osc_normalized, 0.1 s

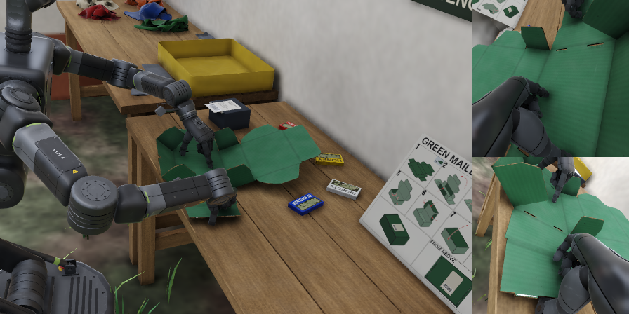R 540 -248 1, 5 14 -99, 32 93 15, 29, tips 17 16 107, 16 78 108, 6 43 74, -10 40 66, -21 39 59. L 533 36 14, 0 -1 -100, -69 73 -1, 69, tips 15 12 122, 16 -101 125, 6 -43 74, -10 -40 66, -22 -39 60. Base. Camera 276 -1412 851, 22 84 -49, 97 -21 9

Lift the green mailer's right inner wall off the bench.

[0.000, 0.000, 0.000, 0.000, 0.000, 0.000, 0.39, 0.000, 0.000, 0.000, 0.000, 0.000, 0.000, 0.000, 0.000, 0.000, 0.000, 0.000, 0.000, 0.000, 0.000, 0.000, 0.000, 0.000, 0.000, 0.000, 0.000, 0.000, -0.14, 0.000, 0.000, 0.000, 0.000, 0.000, 0.000, 0.000, 0.000, 0.000, 0.000, 0.000, 0.000, 0.000, 0.000, 0.000, 0.000, 0.000, 0.000]
